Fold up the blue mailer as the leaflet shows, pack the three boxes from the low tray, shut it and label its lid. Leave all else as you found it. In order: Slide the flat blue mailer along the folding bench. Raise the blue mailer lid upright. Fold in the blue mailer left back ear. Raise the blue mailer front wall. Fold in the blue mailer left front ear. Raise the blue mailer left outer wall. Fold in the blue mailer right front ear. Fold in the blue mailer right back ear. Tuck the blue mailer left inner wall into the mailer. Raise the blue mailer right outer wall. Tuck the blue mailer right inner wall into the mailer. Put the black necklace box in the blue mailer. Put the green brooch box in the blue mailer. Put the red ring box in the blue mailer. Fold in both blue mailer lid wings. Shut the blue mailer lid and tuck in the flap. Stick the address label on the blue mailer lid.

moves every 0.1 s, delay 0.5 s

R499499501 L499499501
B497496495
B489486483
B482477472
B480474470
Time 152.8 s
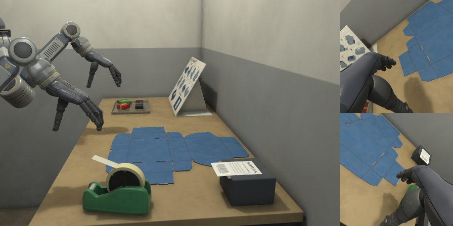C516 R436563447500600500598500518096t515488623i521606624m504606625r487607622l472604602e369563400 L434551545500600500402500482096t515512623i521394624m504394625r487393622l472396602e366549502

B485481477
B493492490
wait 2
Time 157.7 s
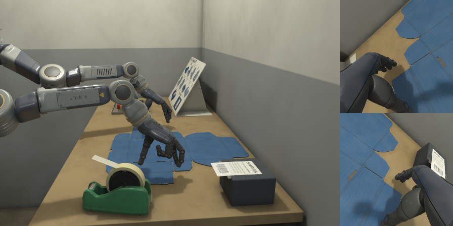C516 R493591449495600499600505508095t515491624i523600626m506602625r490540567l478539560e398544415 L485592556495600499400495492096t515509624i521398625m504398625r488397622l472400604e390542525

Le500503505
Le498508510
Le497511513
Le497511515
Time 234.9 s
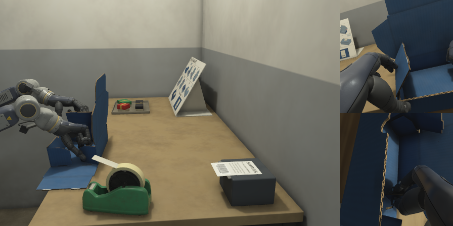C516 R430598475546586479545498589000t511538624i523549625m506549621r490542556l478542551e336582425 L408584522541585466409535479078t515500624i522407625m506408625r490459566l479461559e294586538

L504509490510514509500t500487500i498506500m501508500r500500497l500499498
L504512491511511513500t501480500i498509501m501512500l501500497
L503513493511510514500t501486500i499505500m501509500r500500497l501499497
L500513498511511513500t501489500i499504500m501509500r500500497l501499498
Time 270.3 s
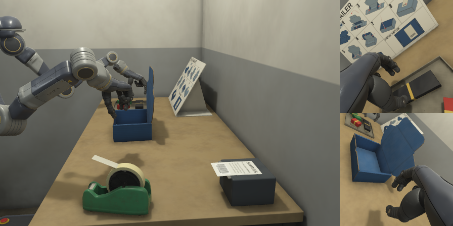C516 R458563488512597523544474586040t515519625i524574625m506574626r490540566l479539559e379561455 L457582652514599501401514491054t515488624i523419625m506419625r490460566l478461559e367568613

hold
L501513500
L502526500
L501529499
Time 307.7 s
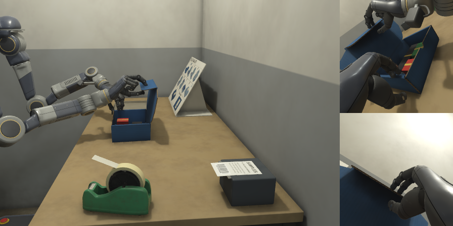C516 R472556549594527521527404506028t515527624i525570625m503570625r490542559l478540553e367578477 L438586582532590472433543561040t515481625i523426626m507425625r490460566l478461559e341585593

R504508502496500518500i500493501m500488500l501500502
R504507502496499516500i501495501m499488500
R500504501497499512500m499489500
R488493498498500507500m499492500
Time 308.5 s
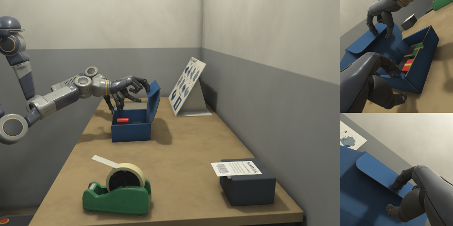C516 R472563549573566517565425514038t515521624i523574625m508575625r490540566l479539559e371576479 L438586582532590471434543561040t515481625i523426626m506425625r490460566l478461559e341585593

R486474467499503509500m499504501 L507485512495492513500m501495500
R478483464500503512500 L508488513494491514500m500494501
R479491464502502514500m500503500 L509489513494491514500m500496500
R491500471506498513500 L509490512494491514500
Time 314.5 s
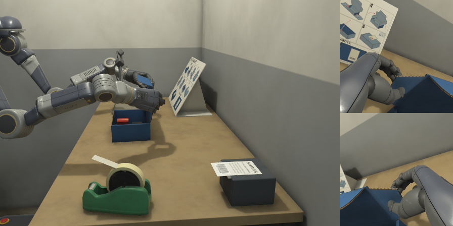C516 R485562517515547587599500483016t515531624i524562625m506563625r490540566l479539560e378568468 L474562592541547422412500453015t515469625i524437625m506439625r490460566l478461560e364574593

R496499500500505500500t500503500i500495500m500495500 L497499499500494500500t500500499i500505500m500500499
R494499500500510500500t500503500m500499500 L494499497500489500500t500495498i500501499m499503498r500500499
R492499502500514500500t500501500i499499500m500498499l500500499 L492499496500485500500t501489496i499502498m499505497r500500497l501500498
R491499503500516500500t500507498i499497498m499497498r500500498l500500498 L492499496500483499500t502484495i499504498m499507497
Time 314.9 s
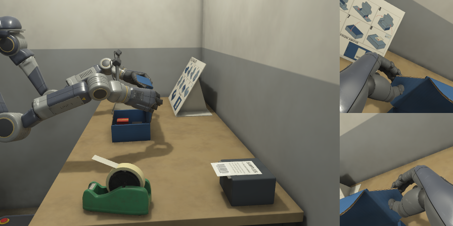C516 R485562517524547585596500473008t515534624i524557625m506557625r490540566l479539560e376571469 L473562592549547426417500445005t515463625i524443625m507444625r490460566l478461560e361576591

R491499503500517500500t501511496i498495497m499494497r500500497l501500497 L492499495500482499500t502486495i499504498r500500497l501500497
R491499503500518500500t502512496r500500497 L492499494500481500500t502487496i499505498m500509496r500500497l501500497
R489499505500518500500t502512496i499495498m499492496r500500497l501501497 L488499490500481500500t502488496r500500497
R486498508499517499500r500500497 L485498484500483500500r500500497l500500498
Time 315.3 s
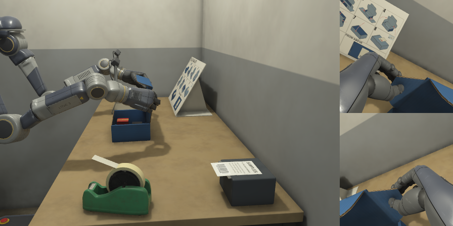C516 R484562517530547583594500466002t515535624i524552626m507553626r490540566l479539560e373573471 L473562592555547431422500437002t515463625i524447626m507445625r490460566l478461560e359578589

R483498512499515499500r500500497l500500498 L486498479500487500500r500500497l500500498
R482498516500513500500t503510497m500491496r500500497l500500498 L488499476499490500500
R483499519501510500500 L488502475499493500500i498506498r500499497l500499498
R484500521501507500500i498494498r500501497l500501498 L488505476500496499500
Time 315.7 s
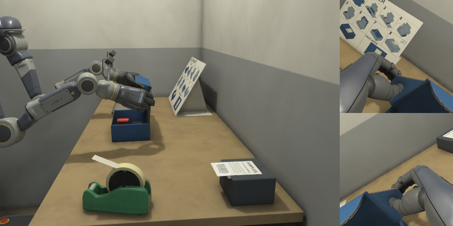C516 R481562517550547572582500443000t514537624i523551625m506554626r490540564l479539557e367578477 L470562590572547449442500419000t514460624i524447625m506444626r490460562l479461557e352581582

R482503521500504499500 L486508478500498498500m499505498l500499498
R481506518500502499500t501511496m499496498l500501498 L484513481499500498500
R480510516502499498500r499501499 L482517485498502497500r499499499l500499499
R480513513503498497500 L481521489497503496500m499508496l500499499
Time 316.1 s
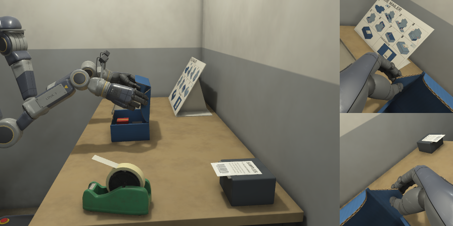C516 R475561520566547558566500425000t515539623i524552625m506553625r490540560l479540555e362581484 L464561584582546466461500408000t515460624i524445625m507447625r491460559l479461554e346582577

R481516510503497496500t500511496m500492496r500501499l500501499 L483524492497504495500
R482518508504496495500 L485526493497505495500t499489496m499510495r500498499
R483520506504495496500 L487528496497505496500
R485521504504495496500t500511497i497487496r499501499 L489529498497505497500
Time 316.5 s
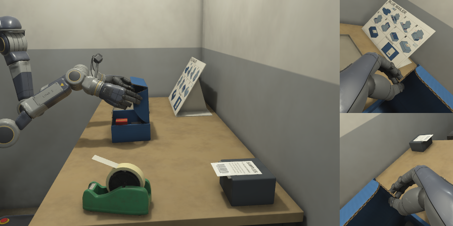C516 R468563525573546551558499418002t516537624i524555626m506553626r490541558l479541552e358582488 L458563577586543471468501405002t517461625i524443626m507444626r491459557l479459552e340584577

R487522503503495496500 L492529500498505498500
R489522501503495497500 L494527501499506500500
R492522500502494499500t503511496r500501500 L496518500
R494520499501494500500 L499509499
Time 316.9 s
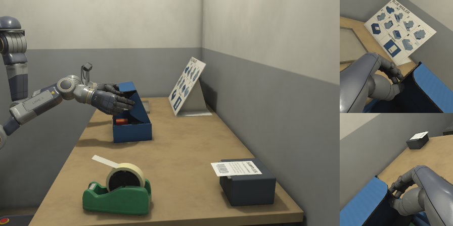C516 R461568525576538553557499418005t516537624i525558627m506554626r490542556l478542551e346586486 L450570576589533469466501406004t517461624i524442626m507443626r490458556l478458551e327587585

R496515500500495501500t503512496i497487495
hold
Lt505487496m498510496
Rt498511496
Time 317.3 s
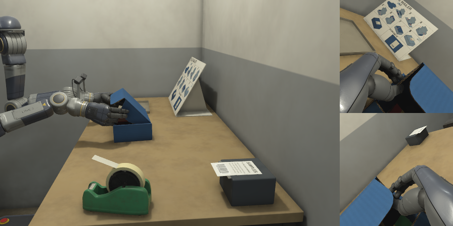C516 R455577524576529557560499420004t513536624i525557627m507554626r489543556l478542551e333587484 L446580577589528463461501408004t515462624i524443626m508443626r490457556l478458551e318587591

Lt505490497i499507497m499508496
Lt502497499i500503499m500502499
Lt500501500i500499500m501499500
Lt500502500i499498500m501497500
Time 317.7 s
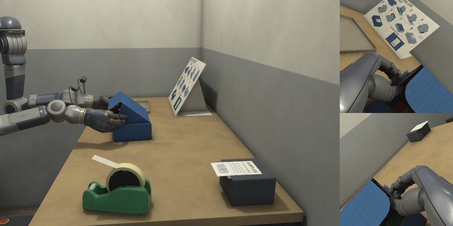C516 R454581523574528561564499423003t518536624i526555627m507554626r490543556l478542551e329587484 L446582577588528463461501408004t512462624i524443626m508443626r490457556l478458551e318587592

Lt500503500i499497500m501496500
Lt500504500i499496500m500495500
Lt502512500i500489499m499489500r500502504l500501504
Lt502518500i500480498m499483499l500501503
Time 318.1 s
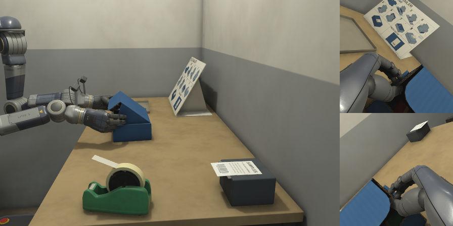C516 R454581523574528561564500423003t517536624i526555626m507553626r490543556l478542551e329587484 L446582577588528462461501408005t512463624i524443626m507443626r490457556l478458551e317587592

Lt502521500i500474497m499480499r500502507l501502506
Lt502514500i500483499r500500504l500501503
Li500496501r500500504l500500503
L499500500r500500502l500500502
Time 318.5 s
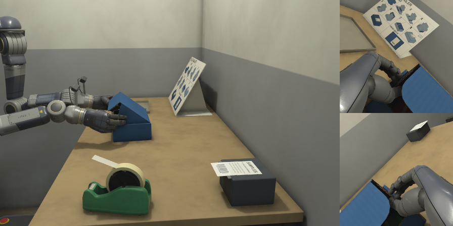C516 R454581523574529561564500423003t517536624i526555626m507553626r490543556l478542551e329587484 L446582577588529461460500408013t512466624i524438626m508439626r490457556l478458551e317587592

Lt500501500i500504501r500500502
Ri496490496m500495498 Lr500500502
Ll501500501
L499500501r500501501
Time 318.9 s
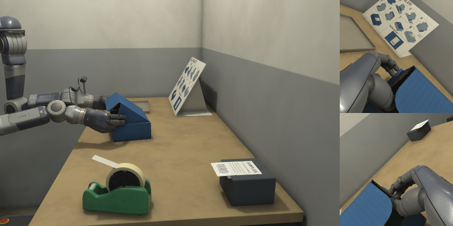C516 R454582524573529562564500424001t516536624i525553626m506552625r490543556l478542551e329587484 L446582576588529461459500409056t514487625i524413624m507419625r490459562l478461556e318587592

L499499502
L499499503
L498499502
L496499502
L494499502
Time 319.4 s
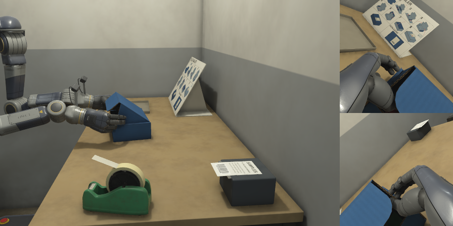C516 R454582524573529562565500424001t516536624i524553626m507552626r490543556l478542551e329587484 L446582576588529461459500409058t515490625i524416625m507416625r490459565l478461559e318587592

L489498503
L484497505
Rt498511497m499495497 L484496515
L486494525500501501500
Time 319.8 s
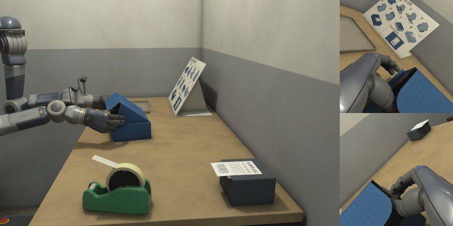C516 R454582524573529562565500424001t516536624i523553626m507552626r490543556l478542551e329587484 L446582577588529461459500409058t515490625i524416625m507416625r490460566l479460559e317587592

L490490526503504503500
L495485522505507505500
L500482511507509507500
L503480500508511509500
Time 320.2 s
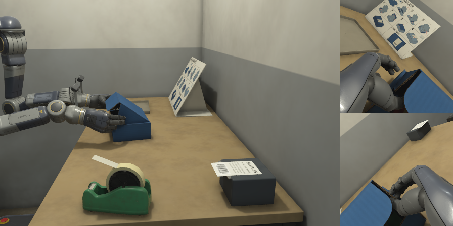C516 R454582524573529562565500424001t516536624i523553626m507552626r490543556l478542551e329587484 L441581579588529461460500409058t515490625i524416625m507416625r490460566l479460559e313587595

L505481494509513510500
L505482493509514509500
L504482494509513509500
L504481494509513509500
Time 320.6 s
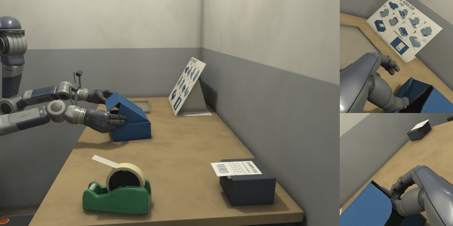C516 R453581524573529562565500424001t516536624i523552626m507552625r490543556l478542551e329587484 L437578589584534457454501411059t515490625i524416625m507416625r490460566l479460559e308586597

L505482494509513509500
L505482495509513510500
L505482494508513510500
L505482493509513509500
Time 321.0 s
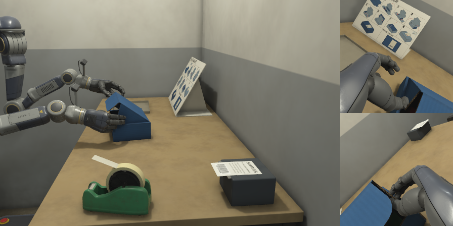C516 R453582524573529562565500424001t516536624i523552626m507552625r490543556l478542551e329587484 L438570588569551448438504421058t515490625i524416625m507416625r490460566l479460559e320587589

L505485489510513507500
L505488484511513505500
L504493476511513501500
L504498470512512497500e501497493
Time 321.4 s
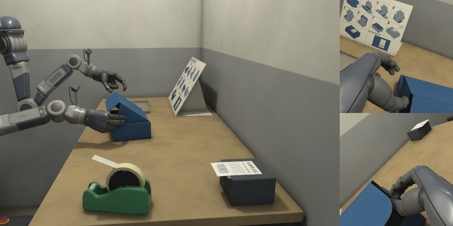C516 R453582524573529562565500424001t516536624i523552626m507552625r490543556l478542551e329587484 L440562585550567444423504436058t515490625i524416625m507416625r490460566l479460559e340584579

Rt498512496i498492497m499496499 L504500467512512495500
L504500467512512494500
L504501467512511494500
L504502467511511494500
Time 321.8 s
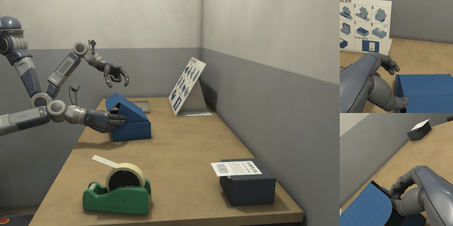C516 R453582524573529562565500424001t516536624i523552626m507552625r490543556l478542551e329587484 L442556580530579447412503453058t515490625i524416625m507416625r490460566l479460559e358577576

L504501467511512494500
L504501467512512495500
L503501471510510495500
L502501477508508496500
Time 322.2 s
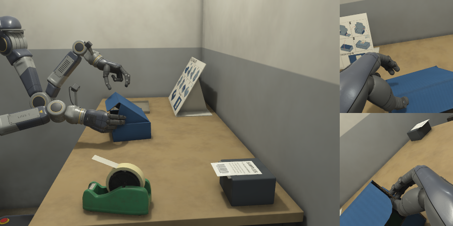C516 R453581524573529562565500424001t515536624i523552626m506551626r490543556l478542551e329587484 L444556567526587458405515473058t515490625i524416625m507416625r490460566l479460559e357576573

L500500488504505498500
L500499496501502499500
hold
L499499501
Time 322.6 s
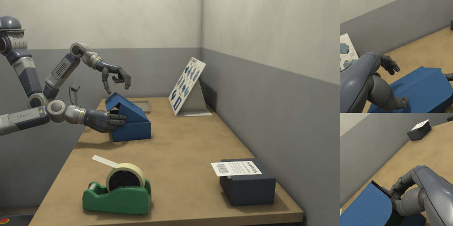C516 R453581524573529562565500424001t515536624i523552626m506551626r490543556l478542551e329587484 L446557552527591469404526494058t515490625i524416625m507416625r490460566l479460559e357576572

L498500501500499500500
L496503502500497503500
L494506502500494505500
L493509502500493505500
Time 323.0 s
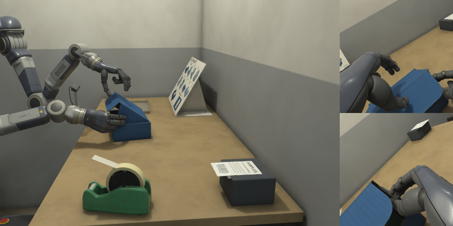C516 R453581524573529562565500424001t515536624i523552626m506551626r490543556l478542551e329587484 L447558546528592474405530504058t515490625i524416625m507416625r490460566l479460559e357576571

L492512502500493505500
L494515501
L498516500500499501500
L499510500
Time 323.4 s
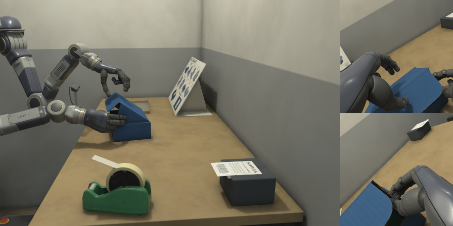C516 R453581524573529562565500424001t515536624i523552626m506551626r490543556l478542551e329587484 L446559547526593475404527501058t515490625i524416625m507416625r490460566l479460559e357576571

L499503501
hold
hold
L500502500500501493500t500496500i500504500m500504500
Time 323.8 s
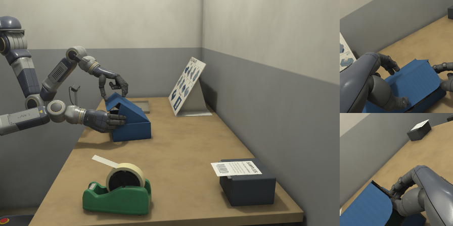C516 R453581524573529562565500424001t515536624i523552626m506551626r490543556l478542551e329587484 L444565547523595477403522493058t515490625i524416625m507416625r490460566l479460559e354577571

L501505501500503486500t500488500i500512500m500512500
L500506501500503485500i500512500m500512500
L501504501500503487500t500489500i500511500m500511500
L502504501500504490500t500499499i500501499m500500499
L502503502499505492500t500496498i500501499m500500499r500500499l500500499
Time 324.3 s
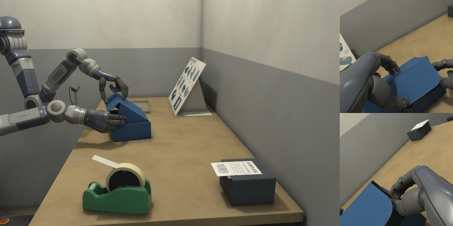C516 R453581524573529562565500424001t515536624i523552626m506551626r490543556l478542551e329587484 L444566548523595477403522493058t515490625i524416625m507416625r490460566l479460559e352578572

L502503502499506492500t500492498i500503499m500501499r500500498l500500498
L503502502499507491500i500505500m500505500r500500497
L503502502499508490500l500500498
L503502503499508490500r500499498
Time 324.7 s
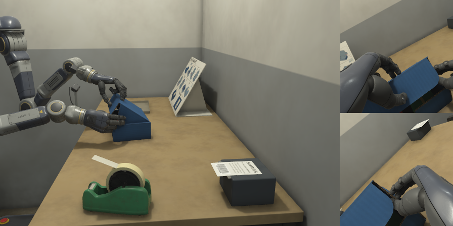C516 R453582524573529562565500424001t515536624i523552626m506551626r490543556l478542551e329587484 L445568548541588476409541497039t515481625i524428626m507428625r490460566l479460559e342583577

L502502502499505493500i499503500
Lt499494500m500501500
Lm500502500
Lt499494499i500503499
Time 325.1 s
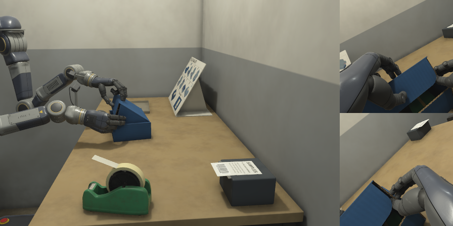C516 R454582524573529562565500424001t515536624i523552626m506552626r490543556l478542551e329587484 L446569548549582471415553505034t516479624i524430625m507430624r490460564l479460557e337585582

Lt499493499i500504499m500502500
Rt498511496i499493497 Lm500502500
Rt499505499i500496499m500498499
Rt500499500i500501500m500501500 Lr500500499l500500499
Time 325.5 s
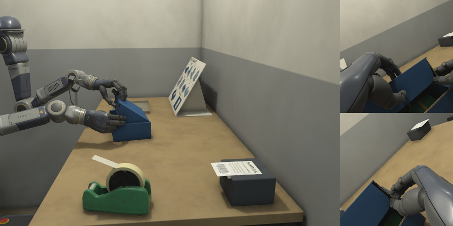C516 R454582524573529562565500424001t515536624i523553626m506552626r490543556l478542551e329587484 L447569549555576466422561511030t516477624i523432625m507432624r490459562l479460556e334586584

Rt500498500i499502500m500502500
R499500500500500500500t500498500i499503500m500503500 Lr500500498l500499498
Rt500497500i500504500m500504500 Lr499499498
Rt500492500i500511500m500514500r500498502l500499502 Lt499495499l500499498
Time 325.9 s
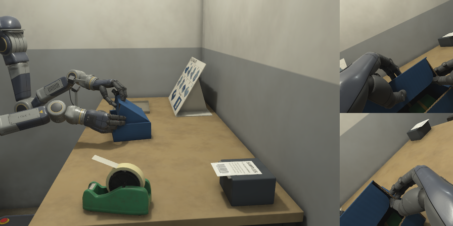C516 R454582524573529562565500424001t515536624i523552626m506552626r490543556l478542551e329587484 L447569549555576466422561511028t516476624i524433625m507434625r490459562l479460556e334586584

Ri500511500m500516500r500497504 Lt499496499i500503500m499500500
Rt500497500m500515499r500498507l501498506 Lt499497499i500502500l501500500
Ri501503500m500504500l501499503 Lt499498500m500499500r500500501l501501501
Rt500501500m500498500r500500503l501497504 Lt499499500r500501502l501501502
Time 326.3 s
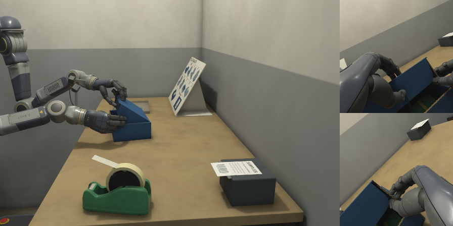C516 R453582524573529562565500424005t515533624i523555626m506553626r490543556l478542551e329587484 L448569549555576466422561510027t516476624i524433625m507434625r490459561l478460555e334586584

Rr500500502l501499503 Lt499497500
R500499499r500500502 Lm500501500
R500499498r500500502
R500499498r500500502l500500501 Lt499498499
